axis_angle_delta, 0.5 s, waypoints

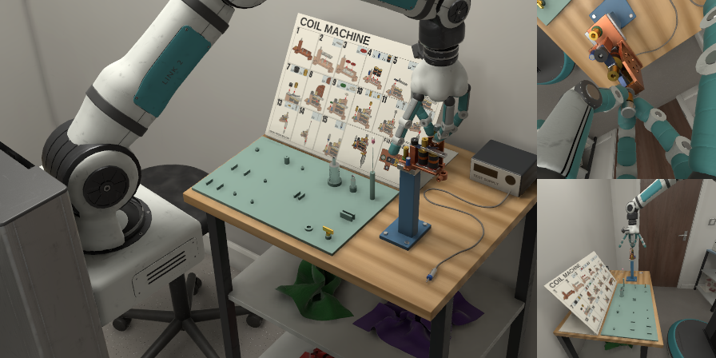R 675 -167 269, 0 -1 -100, 9 -100 1, 6, tips 0 -11 146, 97 -32 142, 6 10 147, -6 8 146, -94 -30 143. Base. Camera -444 -944 1162, 54 60 -59, 71 -70 -6

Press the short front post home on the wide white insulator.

position: 0.0 0.0 -0.3; gripper: 0.0; thumb: 0.0 1.2 -0.7; index: -0.1 0.0 0.1; middle: -0.6 -1.0 -0.6; ring: 0.4 -0.8 -0.5; little: 0.0 0.0 -0.1
base: 0.0 0.0 0.0
